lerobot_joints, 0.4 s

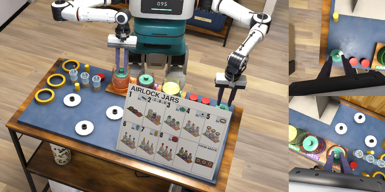R joints 95 49 -83 129 -98 94 -100, 416 -177 139, 31 -1 -95, -4 -100 0, 22. L joints 95 47 -95 80 93 -89 31, 538 309 79, 0 0 -100, -4 -100 0, 38. Torso joints 377. Base. Camera 1689 -67 1318, -69 0 -73, -4 100 4
{"right_j1.pos": 95.5, "right_j2.pos": 49.4, "right_j3.pos": -83.1, "right_j4.pos": 128.5, "right_j5.pos": -98.1, "right_j6.pos": 93.7, "right_j7.pos": -99.6, "right_grip.pos": 18, "left_j1.pos": 94.5, "left_j2.pos": 47.3, "left_j3.pos": -94.9, "left_j4.pos": 80.3, "left_j5.pos": 93.2, "left_j6.pos": -88.7, "left_j7.pos": 30.6, "left_grip.pos": 30, "t1.pos": 377.2, "forward.pos": 0.0, "left.pos": 0.0, "turn_left.pos": 0.0}

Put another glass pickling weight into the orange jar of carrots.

{"right_j1.pos": 95.1, "right_j2.pos": 49.5, "right_j3.pos": -83.4, "right_j4.pos": 128.8, "right_j5.pos": -98.7, "right_j6.pos": 93.4, "right_j7.pos": -99.4, "right_grip.pos": 29, "left_j1.pos": 91.7, "left_j2.pos": 47.2, "left_j3.pos": -96.4, "left_j4.pos": 80.0, "left_j5.pos": 92.3, "left_j6.pos": -85.2, "left_j7.pos": 29.9, "left_grip.pos": 30, "t1.pos": 380.0, "forward.pos": 0.0, "left.pos": 0.0, "turn_left.pos": 0.0}
